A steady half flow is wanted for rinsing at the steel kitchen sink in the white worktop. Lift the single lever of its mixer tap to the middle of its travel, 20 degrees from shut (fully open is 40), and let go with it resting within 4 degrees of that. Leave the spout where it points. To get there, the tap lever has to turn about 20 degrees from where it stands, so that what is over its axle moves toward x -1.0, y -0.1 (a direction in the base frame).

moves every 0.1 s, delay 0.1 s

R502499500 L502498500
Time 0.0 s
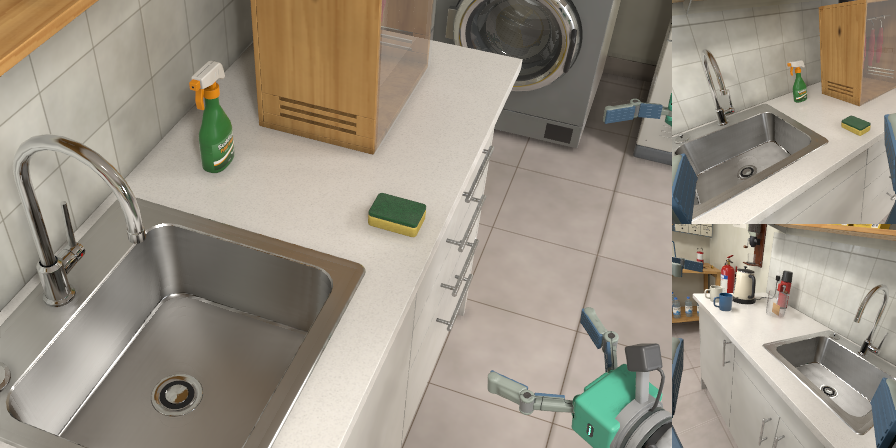C543 R605679484413507452452504588116e713687567 L555683398444507582582491557116e592723281

B503500496
B512500485
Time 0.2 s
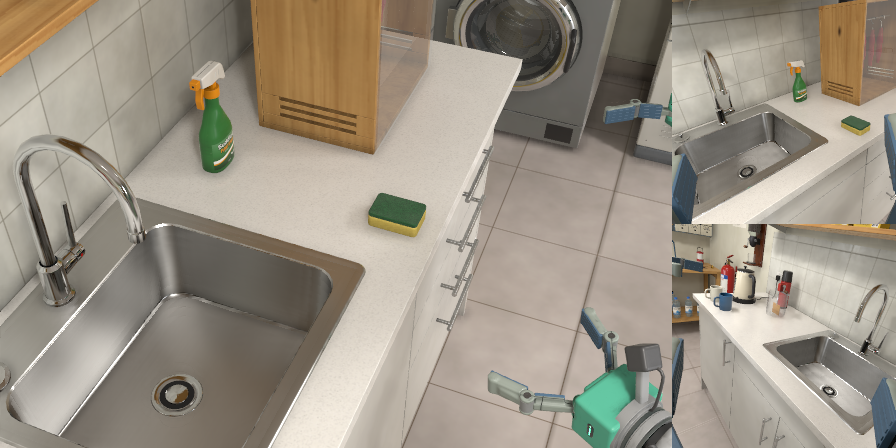C543 R605679484412507452452504588116e714687567 L555683398444507583582491556116e591723282

L500499502 B524499471
B536499457
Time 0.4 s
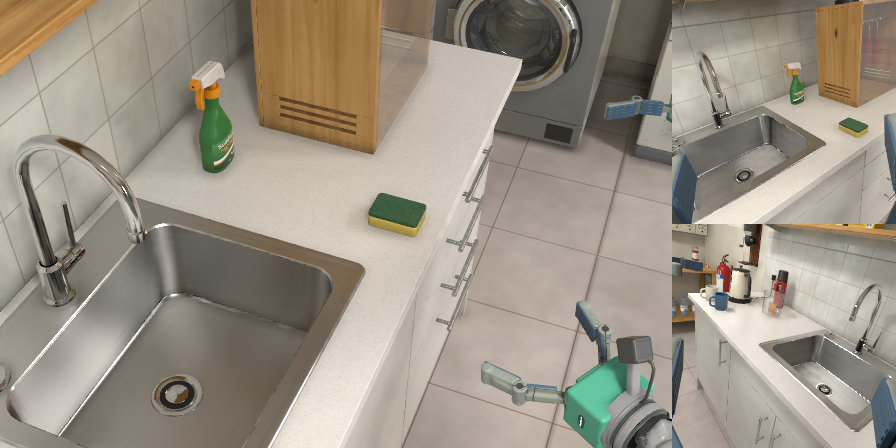C543 R604679488411507456456503590116e715687568 L551683405447507585584491553116e581723288

R498500504 B546498445
B553497435
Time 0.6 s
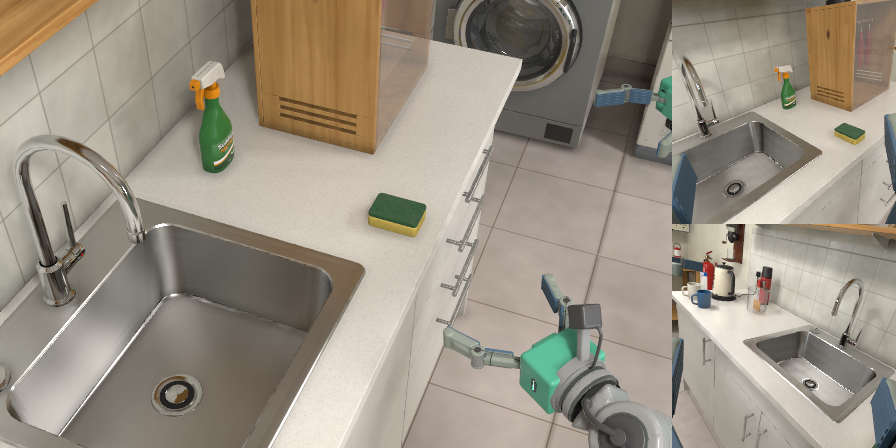C543 R601679499407507463463504593116e719687569 L541683420454507589588491546116e563723301

B558496429
B560496426
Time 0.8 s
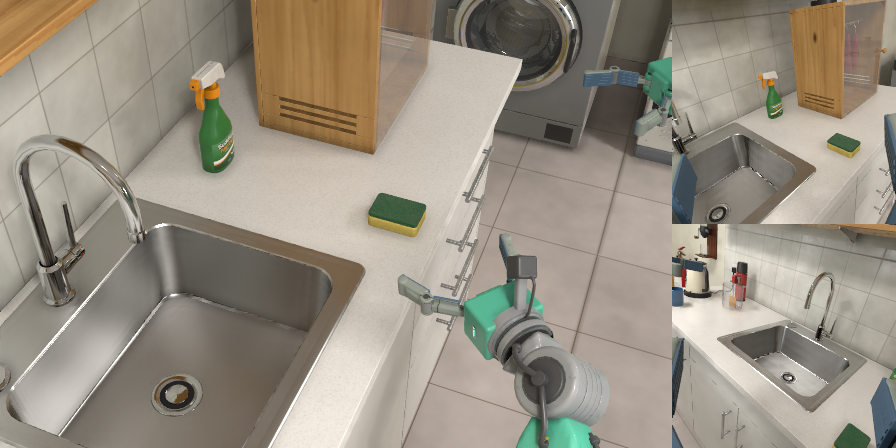C543 R599679513404507473473504596116e724688571 L531684441464507593593491537116e540722320

B560497427
B557497431
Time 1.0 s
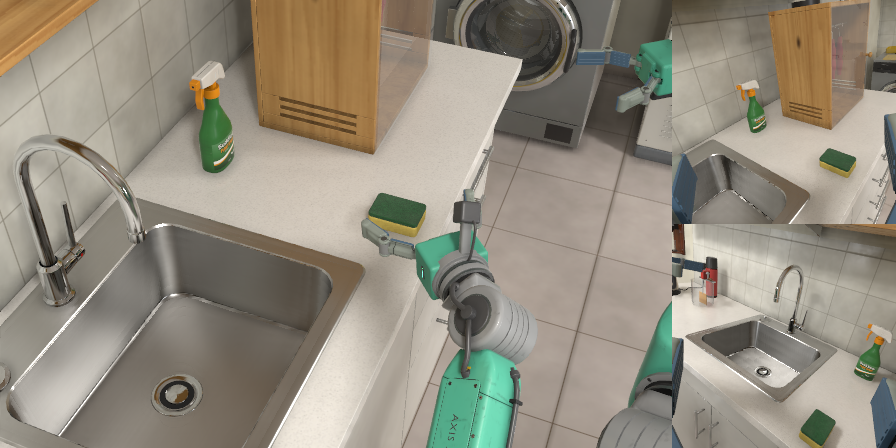C543 R598680529402507484484504599116e729688571 L523684464474507596596491526116e519722342

B551497438
B542498448
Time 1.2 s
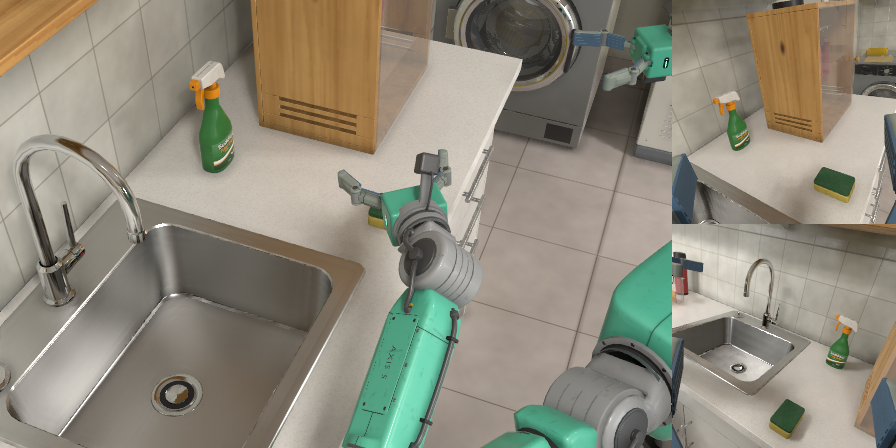C543 R599680542401507493493504600116e734688572 L518684485484507598598491517116e503722363

B532499460
B521499474
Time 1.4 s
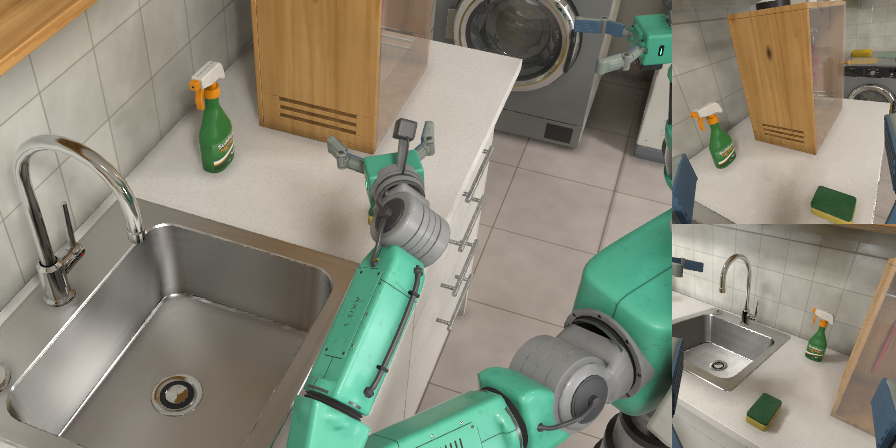C543 R601680550400507499499504600116e737688571 L516684498490507599599491511116e493722378

B509500488
hold
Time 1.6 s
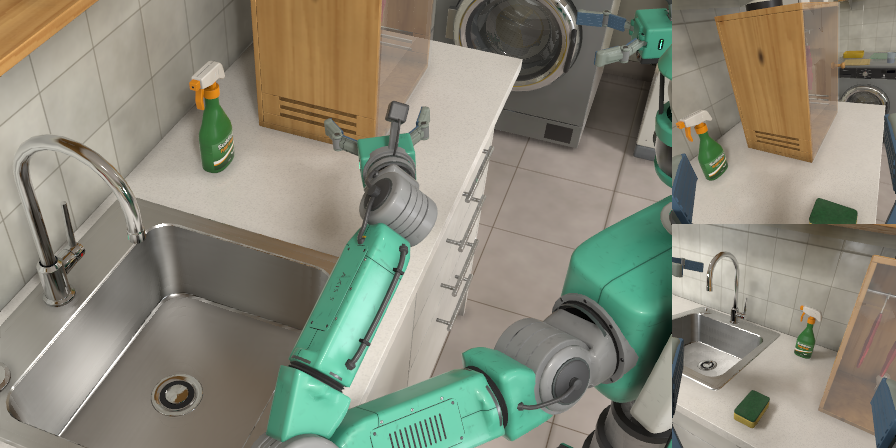C543 R602680553400507501502504600116e738687571 L516684503492507599599491509116e490723383

hold
hold
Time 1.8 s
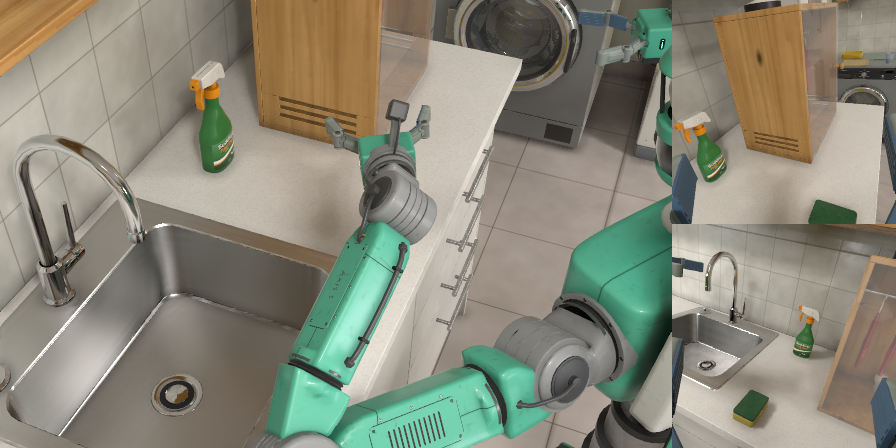C543 R602679552400507501502504600116e737687571 L516683502492507599599491509116e490723383

hold
hold
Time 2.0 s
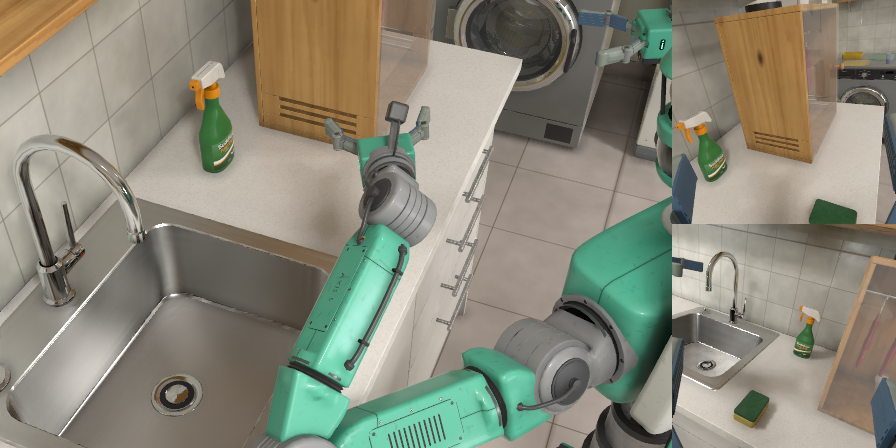C543 R601679552400507501502504600116e737687571 L516683502492507599599491509116e490723383

hold
L490502501499496499493
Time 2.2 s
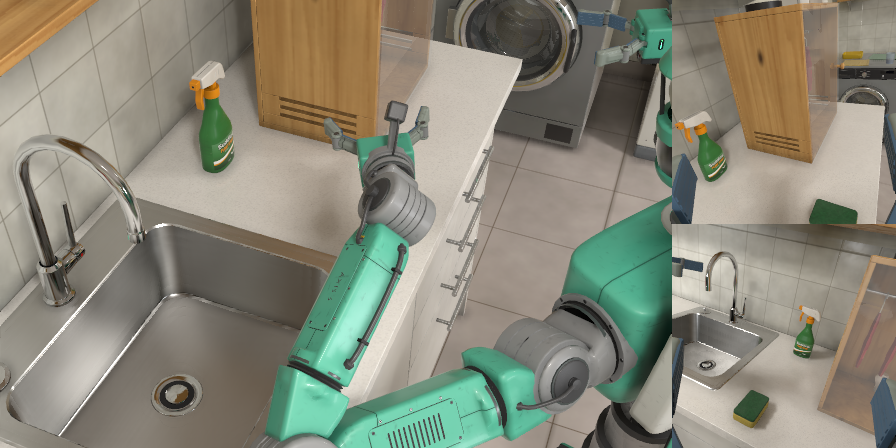C543 R602679552400507501502504600116e737687571 L516683502492507599599491509116e490723383

L476506503497491498482
L463510505495487496500
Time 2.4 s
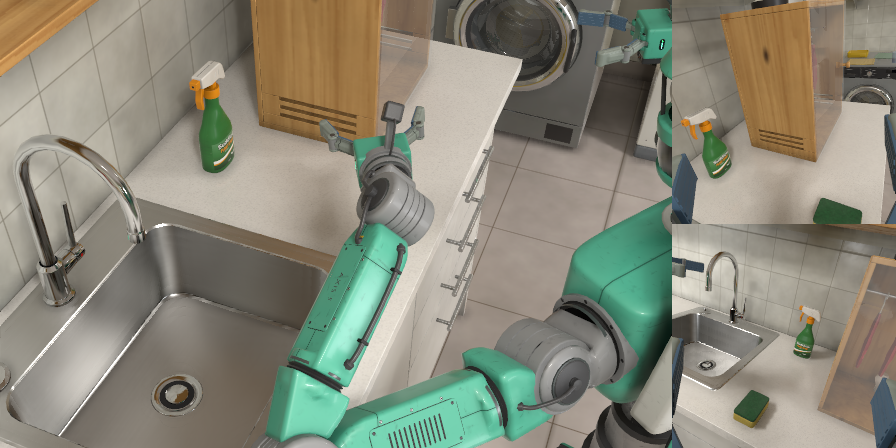C543 R602679552400507501502504600116e737687571 L511685503486509599598490515116e490723383

L456512506494484495470
L454513505494482495500
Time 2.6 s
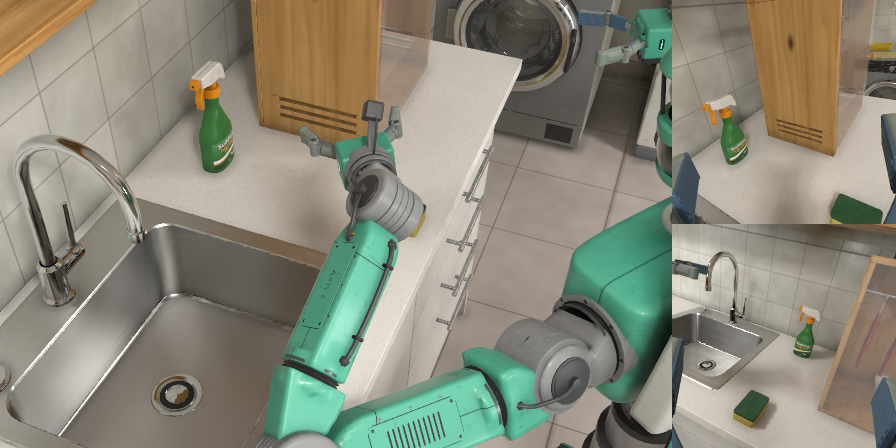C543 R602679552400507501502504600116e737687571 L501688504476514596596487526094e490722384

L453513505494482495481
L453513505494482495500
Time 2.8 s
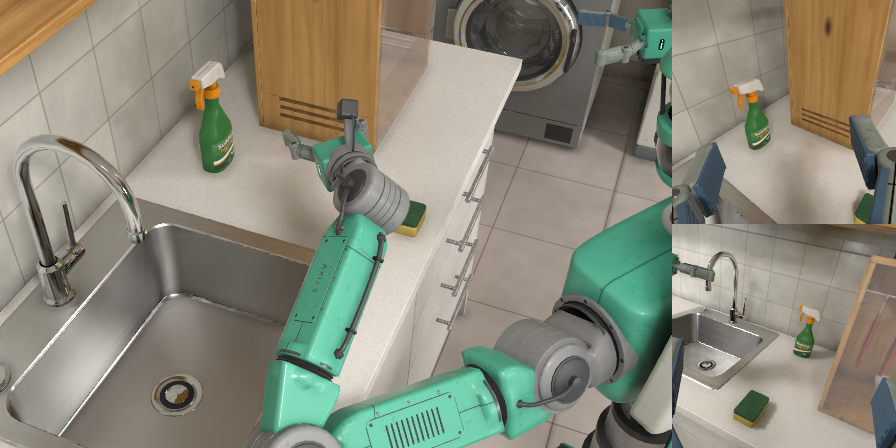C543 R602679552400507501502504600116e737687571 L491691505464519591591485539075e489721385

L453513505493482495488
L454513505493482495500
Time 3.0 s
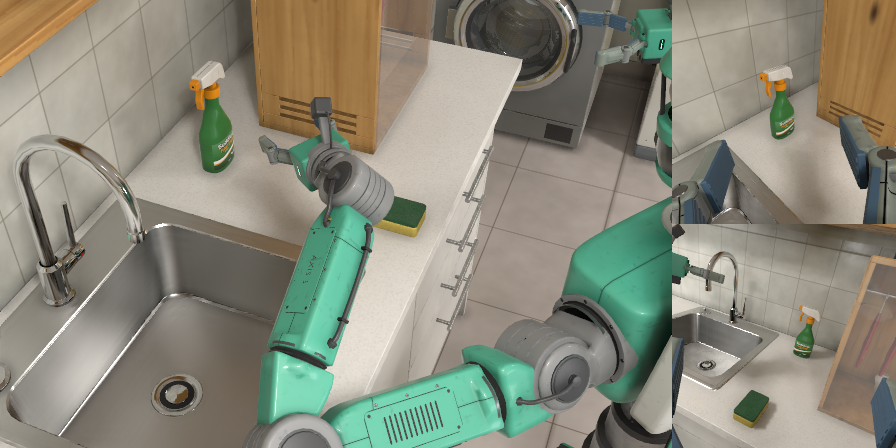C543 R602679552400507501502504600116e737687571 L480694506453525585584483551063e488718387

L454514505494482496489e495486516
L454514505494482496500e494487519
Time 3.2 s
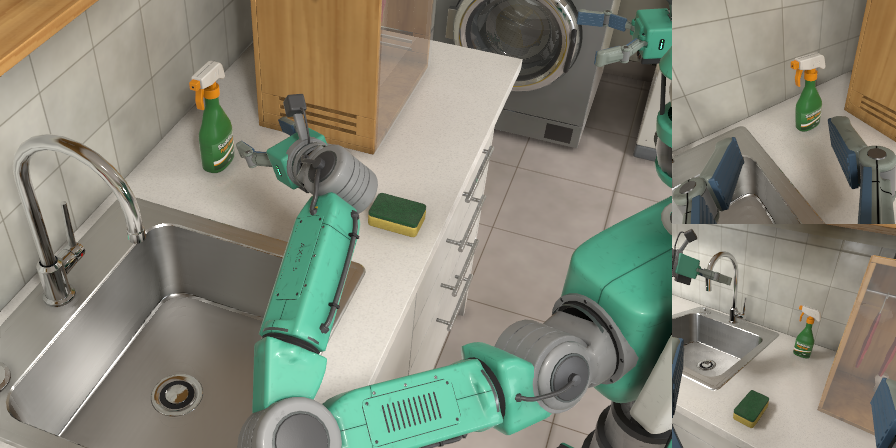C543 R602679552400507501502504600116e737687571 L470697508444531577576483562052e488715390

L454514505494482495489e495483521
L454514504494482495500
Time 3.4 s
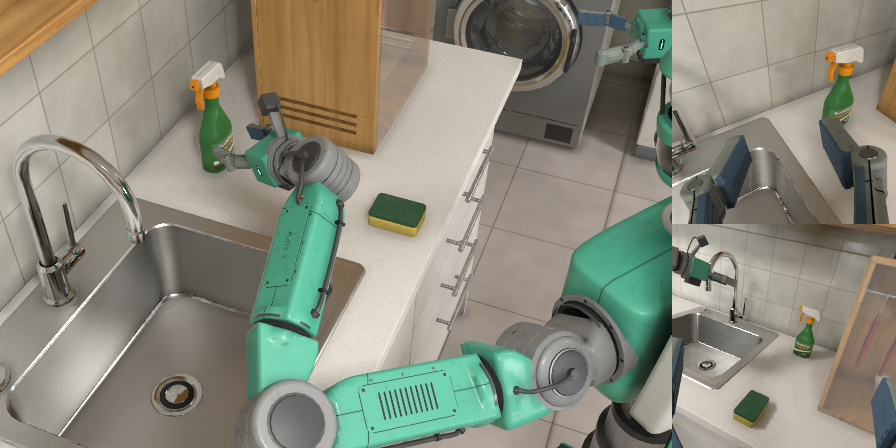C543 R602679552400507501502504600116e737687571 L460701509436537567567484572041e486712394

L454514503494482495500
L455515504494483495500
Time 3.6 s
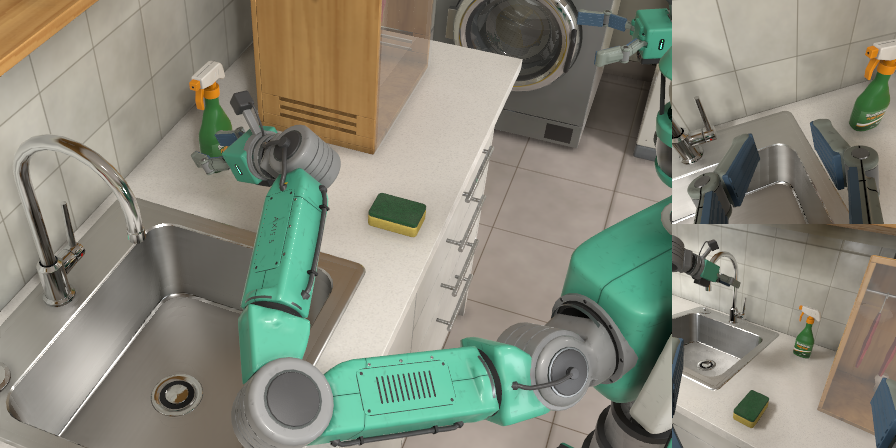C543 R602679552400507501502504600116e737687571 L449704509429542557556484581041e486708398

L455516504494483496500
L455516504494482496500
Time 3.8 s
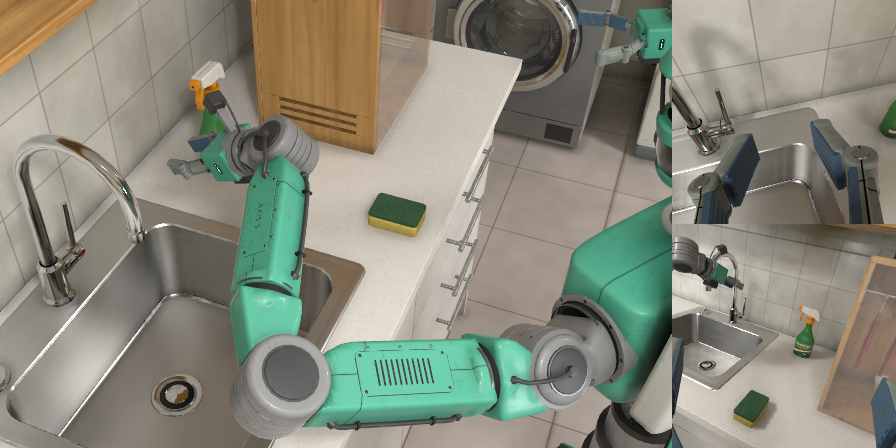C543 R602679552400507501502504600116e737687571 L439708510425547546545487588041e485704404

L455517503494482495500
L456518503494482495500e497488539
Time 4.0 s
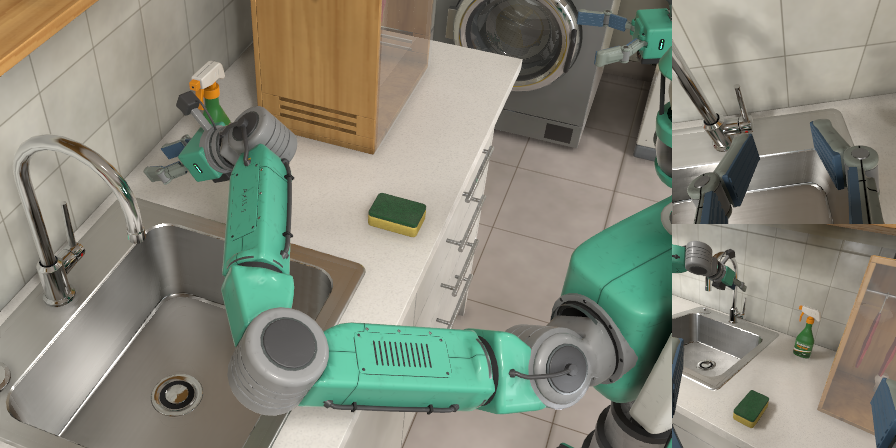C543 R602679552400507501502504600116e737687571 L429712511421552534533489594041e485700411

L457519502494482496500e498491542
L457520502494483496500e499493545
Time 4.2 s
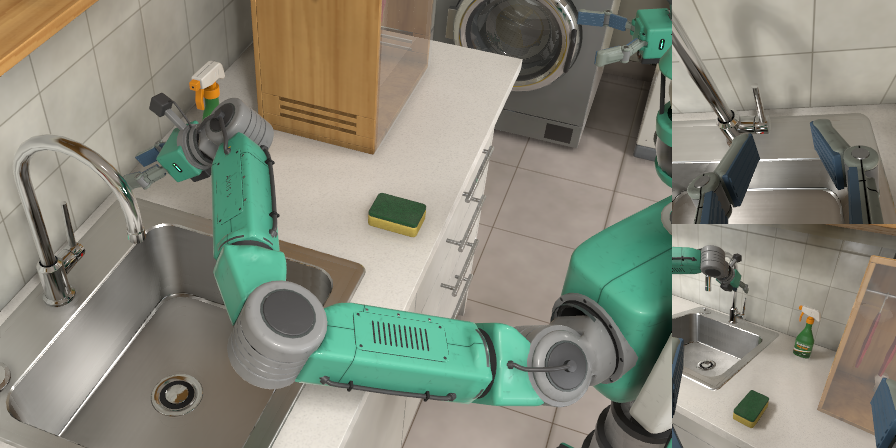C543 R602679552400507501502504600116e737687571 L419717512420556520520493598041e484699419

L460520501494483496500e501496547
L469518500495486496500e501500542
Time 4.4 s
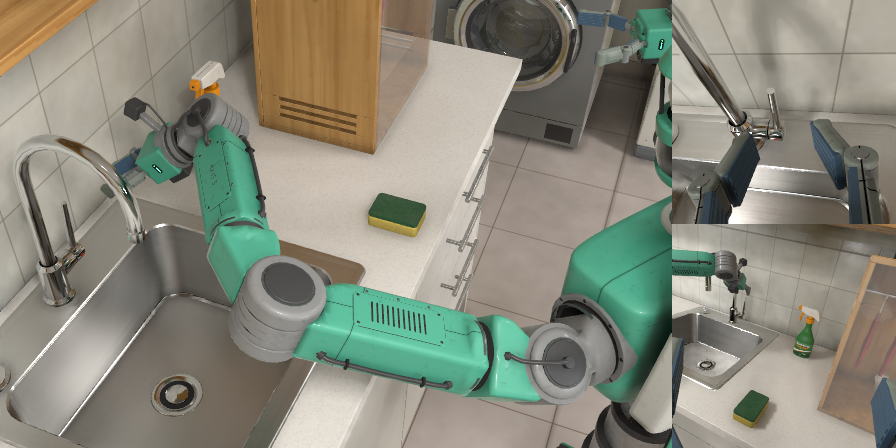C543 R602679552400507501502504600116e737687571 L410722512420559508507497600041e484698429

L479513500496490498500
L490505499498495499500
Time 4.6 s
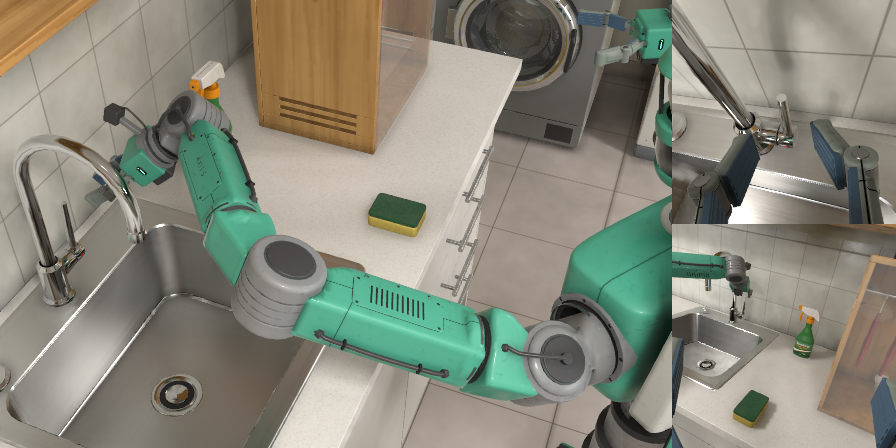C543 R601679552400507501502504600116e737687571 L405725512421561499499500600041e484698436

L498500499
hold
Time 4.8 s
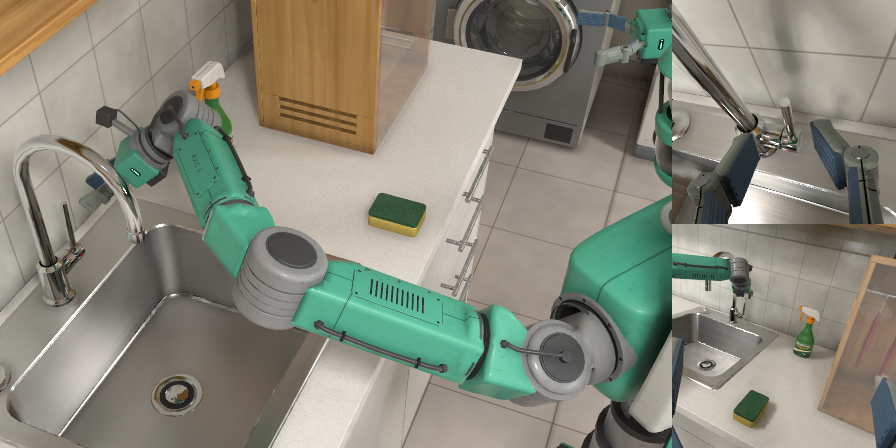C543 R602679552400507501502504600116e737687571 L404726512421562498498501600041e484698437

hold
hold
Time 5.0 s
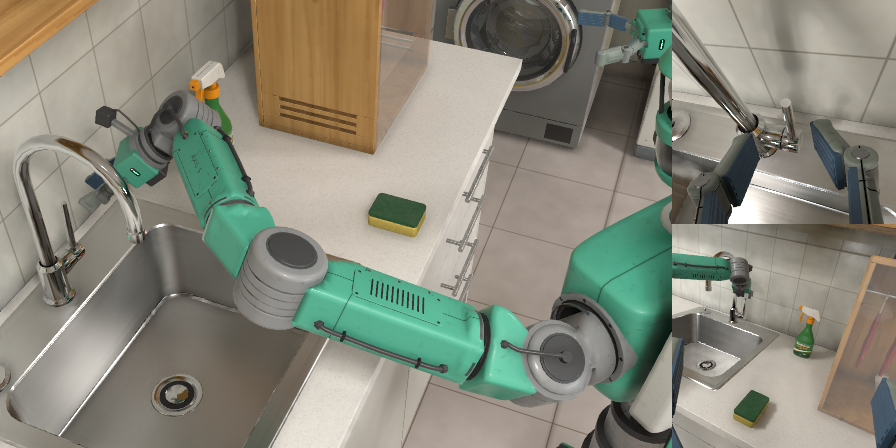C543 R602679552400507501502504600116e737687571 L404726512421562498498500600041e484698437

hold
L502497500
L503496500
hold
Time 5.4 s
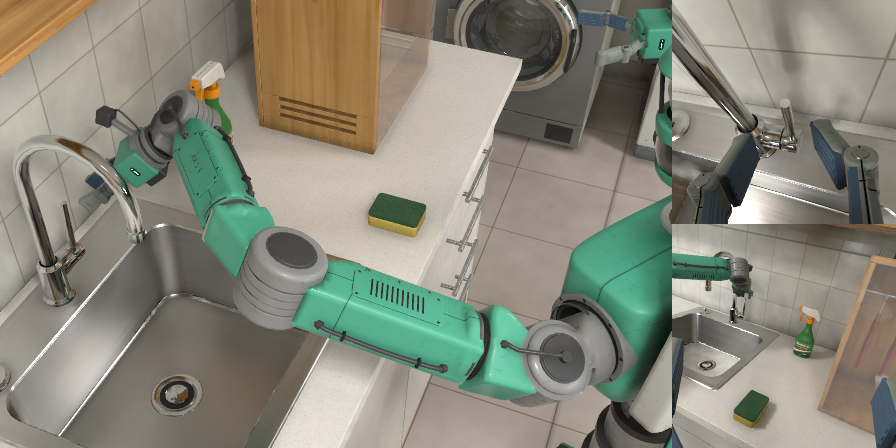C543 R602679552400507501502504600116e737687571 L404725512421562498498500600041e485698437

hold
hold
L490509499
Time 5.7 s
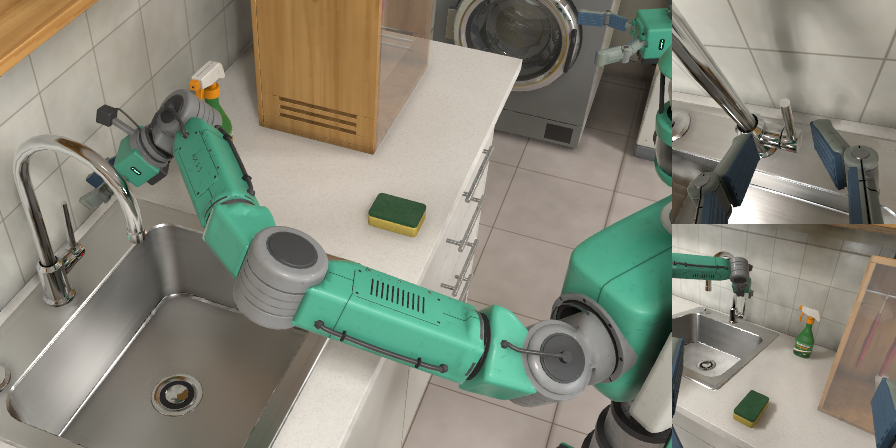C543 R602679552400507501502504600116e737687571 L404725512421562498498500600041e485698437

L478522499
L471530499
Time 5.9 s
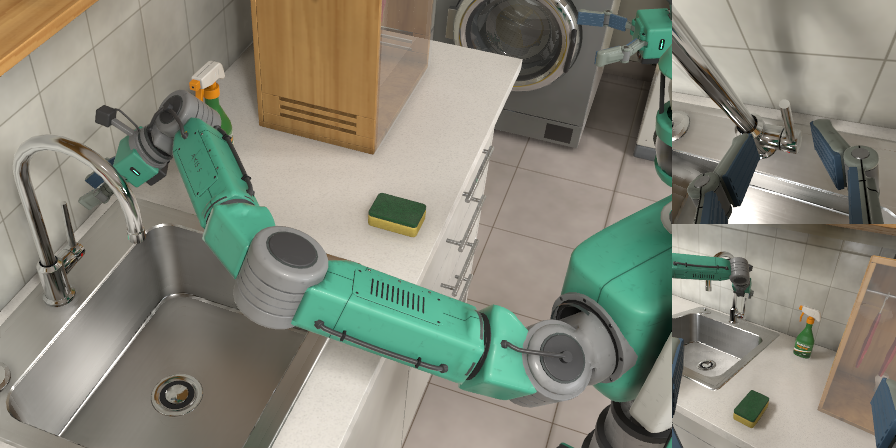C543 R602679552400507501502504600116e737687571 L401728512421562498498500600041e484700439

L472528500501500501500
L479520499
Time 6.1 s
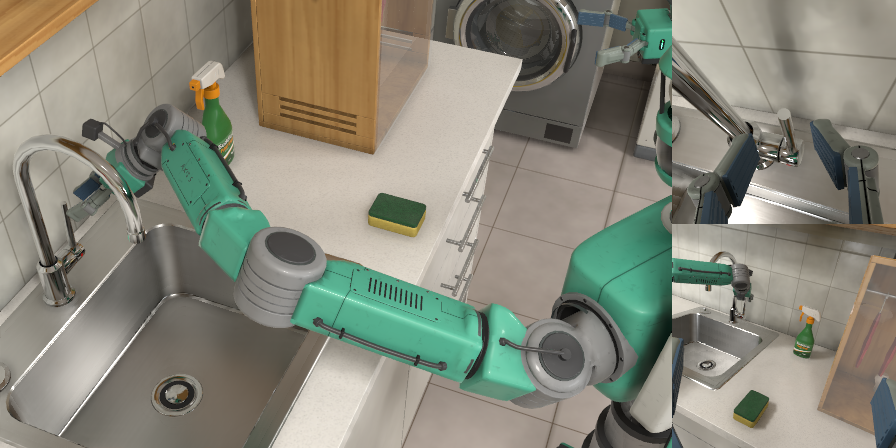C543 R602679552400507501502504600116e737687571 L394735512422562498498500600041e484703443

L487511499
L495503499
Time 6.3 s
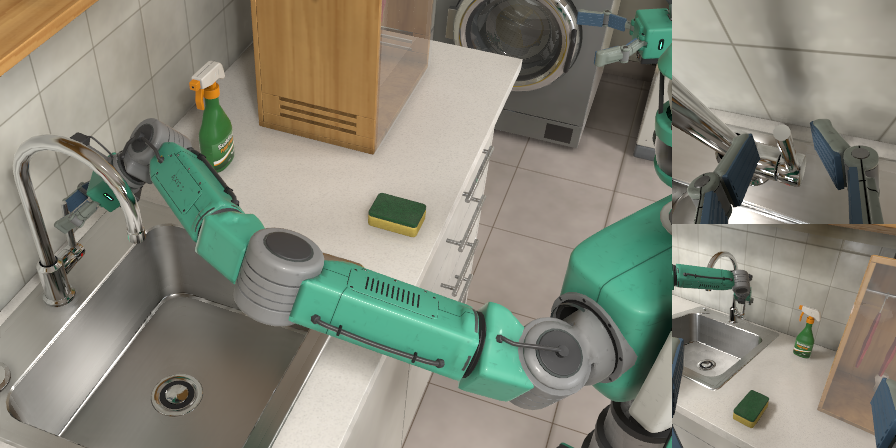C543 R601679552400507501502504600116e737687571 L390739512421562498497500600041e483705445

hold
hold
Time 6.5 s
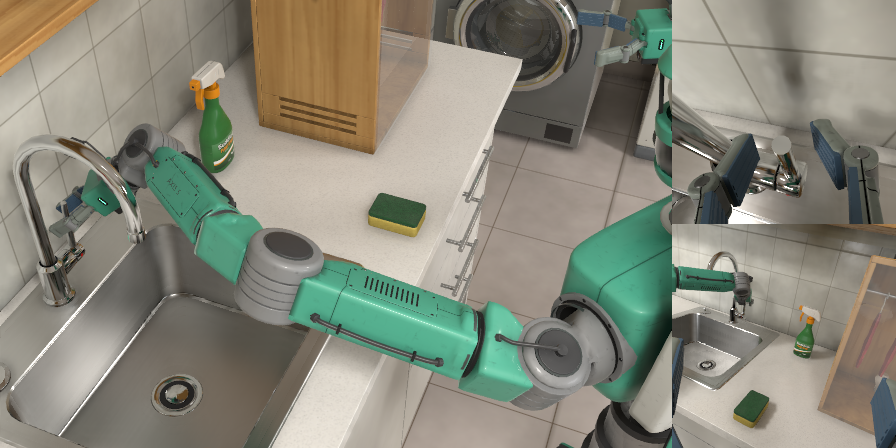C543 R601679552400507501502504600116e737687571 L389740512421562498498500600041e483705445

L501497499500500500460
L501497500
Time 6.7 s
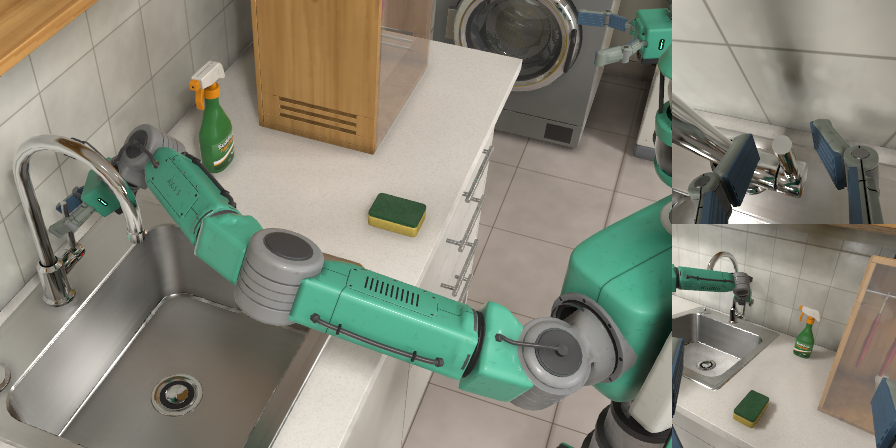C543 R602679552400507501502504600116e738687571 L389740512421561499498499600041e483705445

hold
hold
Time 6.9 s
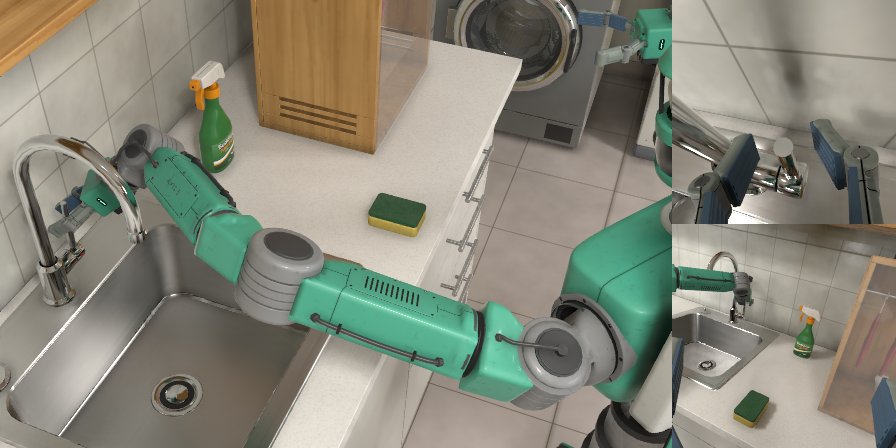C543 R602679552400507501502504600116e738687571 L389740512421562499498500600030e484705445

hold
hold
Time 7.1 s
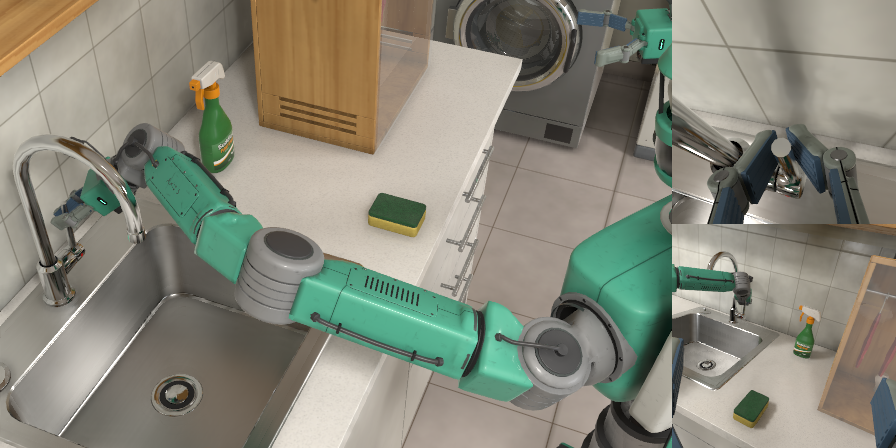C543 R602679552400507501502504600116e738687571 L389740512421562499498500600008e484705445

L503498499500500501500
L505498498501500504500e498504494
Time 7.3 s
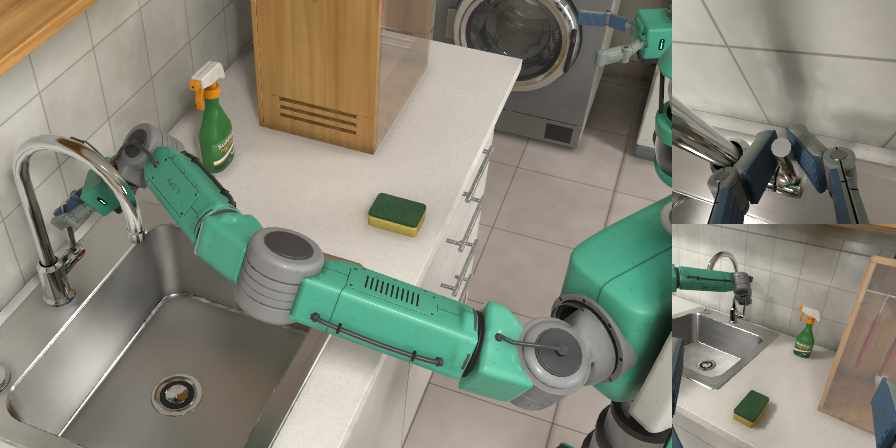C543 R602679552400507501502504600116e738687571 L389740512421561499498499600008e483705445

L507498497503500508500e496505486
L511498495505500512500
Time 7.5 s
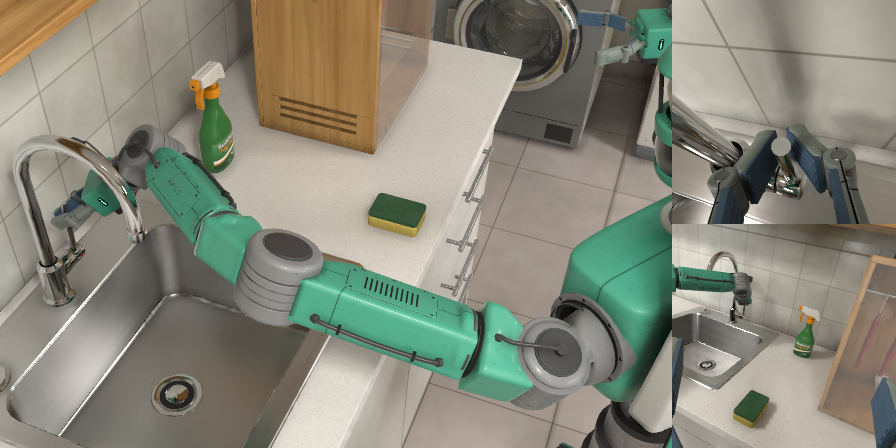C543 R601679552400507501502504600116e738687571 L389740512419558499498498600008e483706442

L513499494507500515500
L514500494507500516500
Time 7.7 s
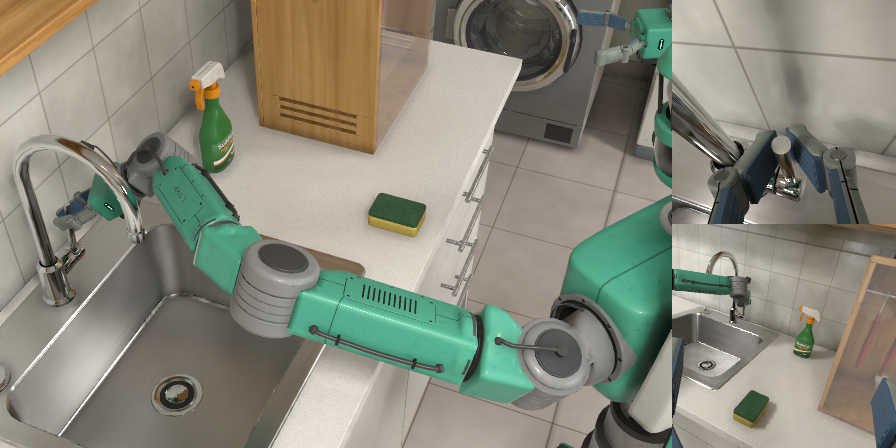C543 R601679552400507501502504600116e738687571 L391740511413549502498494600008e482707436

L513500494506500514500
L511500495505500510500
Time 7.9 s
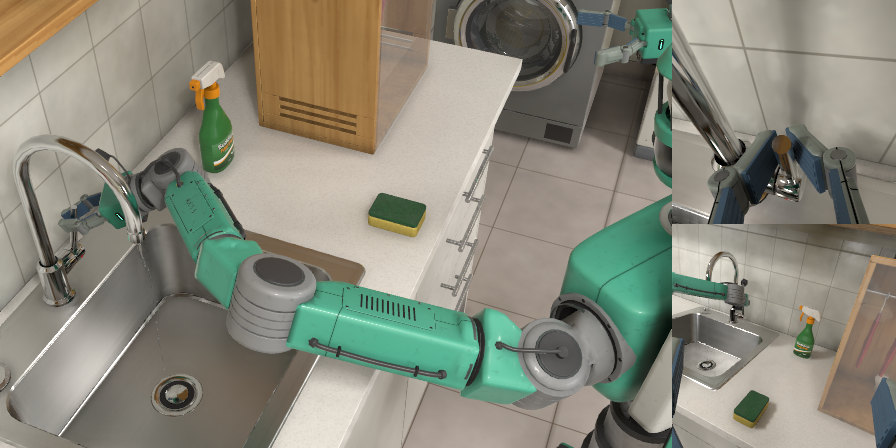C543 R601679552400507501502504600116e738687571 L393740510407537504500488599008e481708432

L508500497503500507500
L506500498
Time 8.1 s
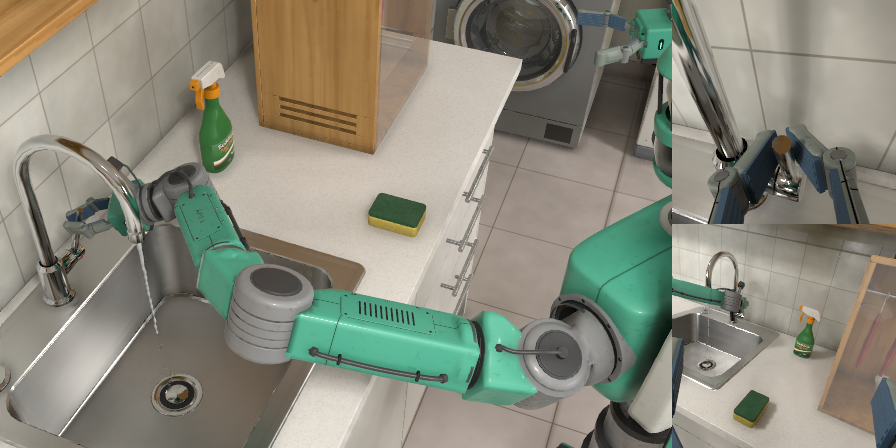C543 R601679552400507501502504600116e738687571 L394740509405531505501485599008e481708430

hold
L504499498
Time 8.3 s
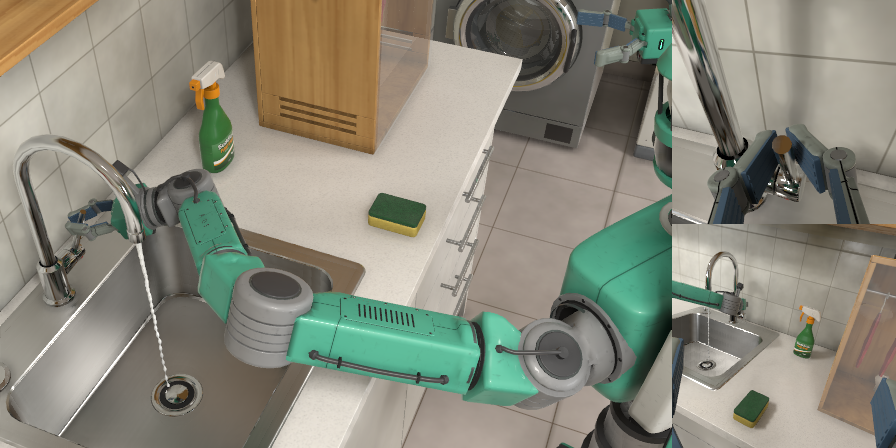C543 R601679552400507501502504600116e738687571 L395741509404529506501484599007e481709430

hold
L504499498500499500532
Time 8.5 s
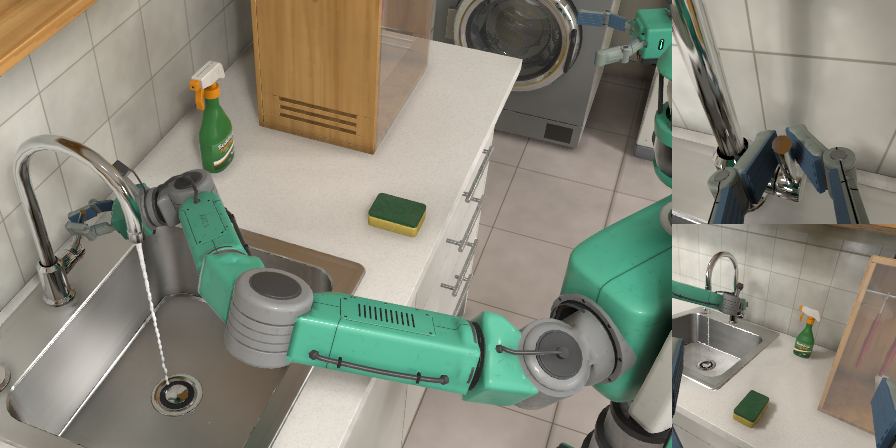C543 R601679552400507501502504600116e738687571 L395741509404529506501484599007e481709430

hold
hold
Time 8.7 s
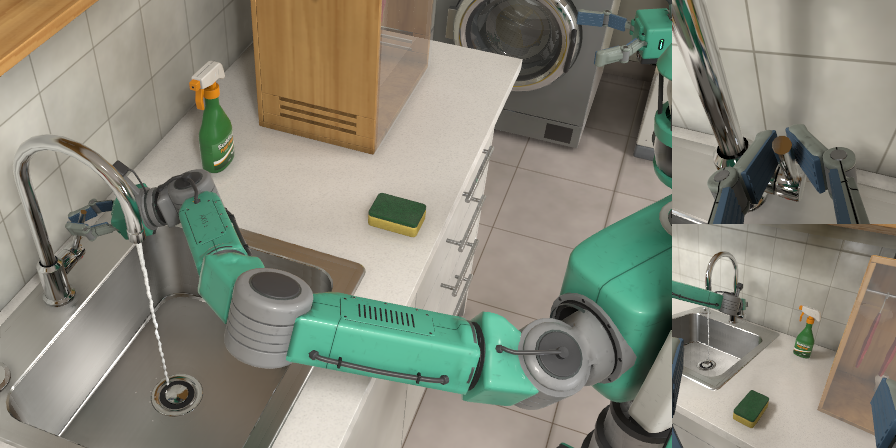C543 R601679552400507501502504600116e738687571 L395741509404528505501484599007e481709430

hold
hold
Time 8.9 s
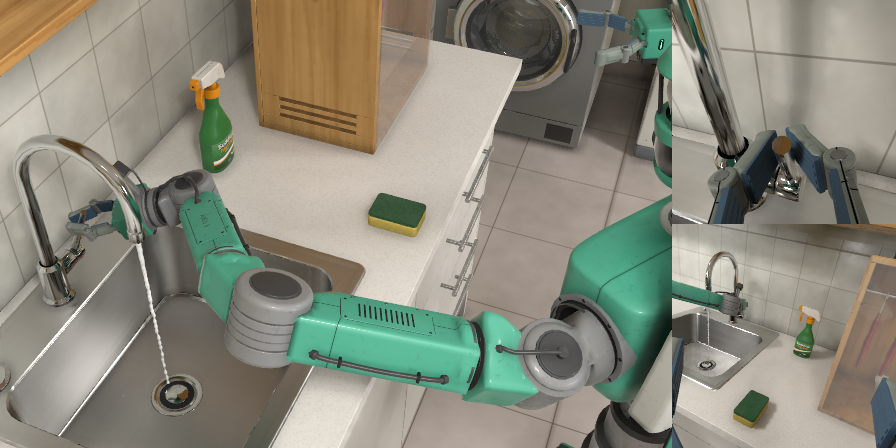C543 R601679552400507501502504600116e738687571 L395741509404528505500484599009e481709430

hold
hold
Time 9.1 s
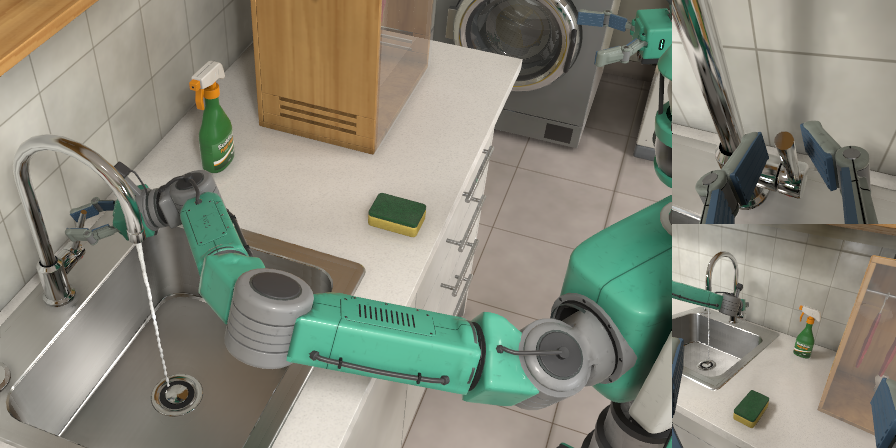C543 R602679552400507501502504600116e738687571 L396741509404529505500484599040e481709430

hold
L503497500500500499500
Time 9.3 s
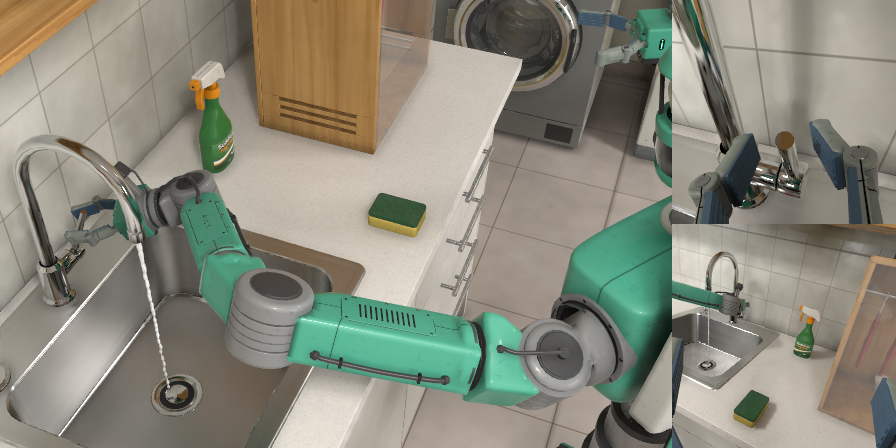C543 R602679552400507501502504600116e738687571 L396741509404529505500484599040e481709430

L512493499498500497500
L524487499497500495500
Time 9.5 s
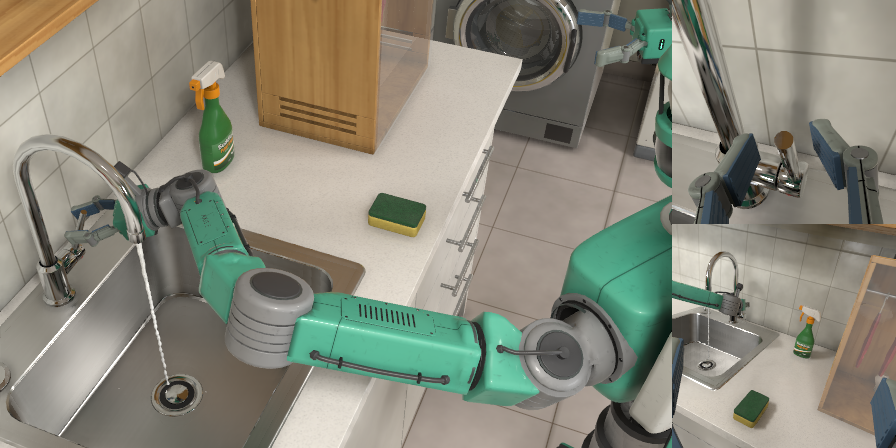C543 R602679552400507501502504600116e738687571 L396741509405530505500484599040e481708429

L535479500495500492500
L541472500494500489500e504485496
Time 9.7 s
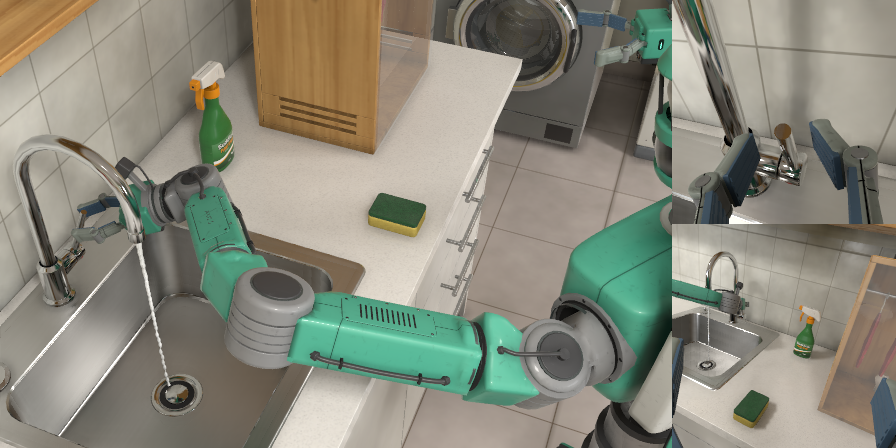C543 R601679552400507501502504600116e738687571 L402738509406534504500487599040e482705427

L543467501493499488500e505483499
L541467501493499489500e506481504
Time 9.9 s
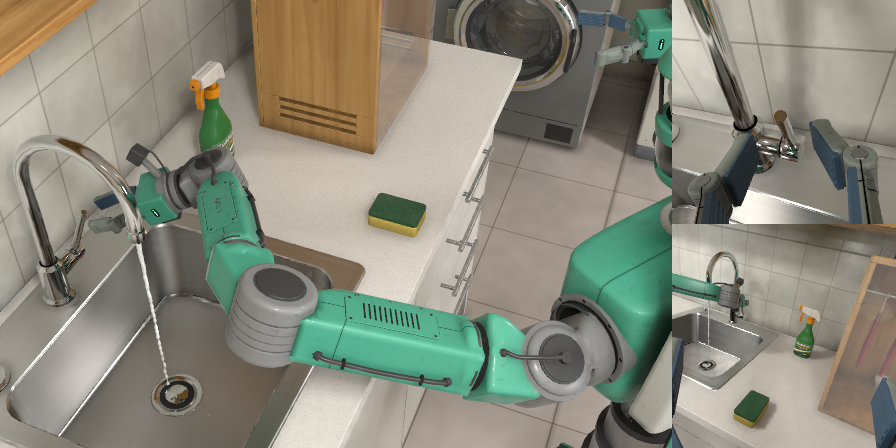C543 R602679552400507501502504600116e738687571 L411732509409542502499492600040e483702426

L533471502494499491500e506483507
L524478501496499493500
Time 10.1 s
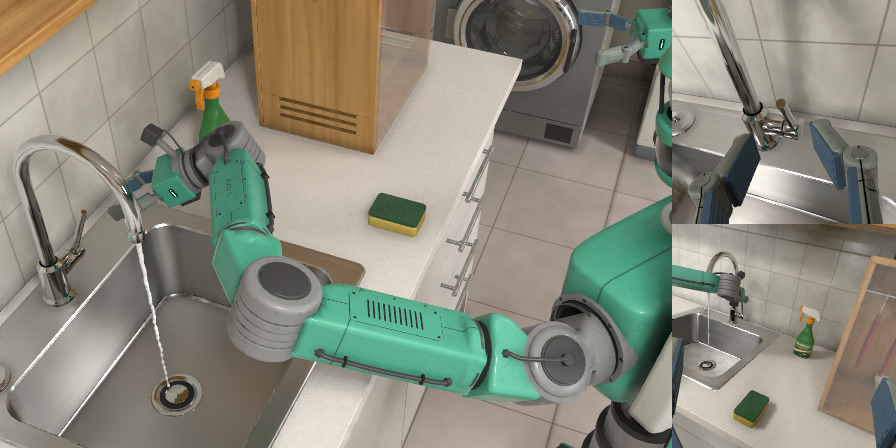C543 R602679552400507501502504600116e737687571 L419725509413549500498497600040e484698427

L513487500498499496500
L505494500499500498500
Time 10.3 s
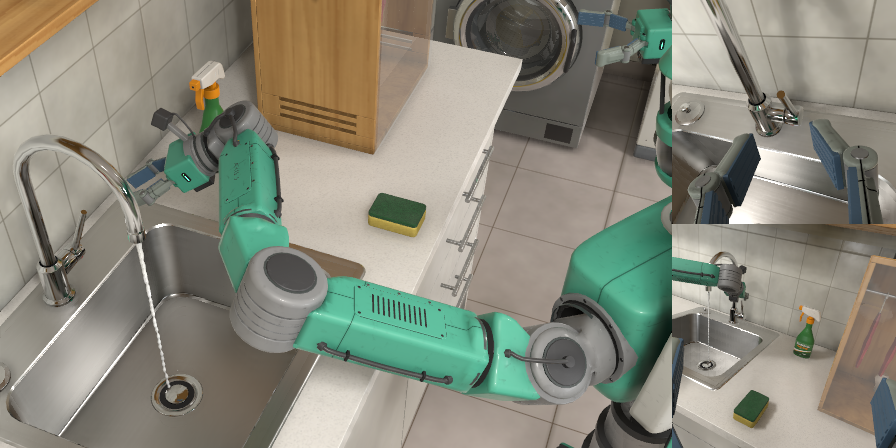C543 R602679552400507501502504600116e737687571 L423722510415553498497499600040e485696427

hold
hold
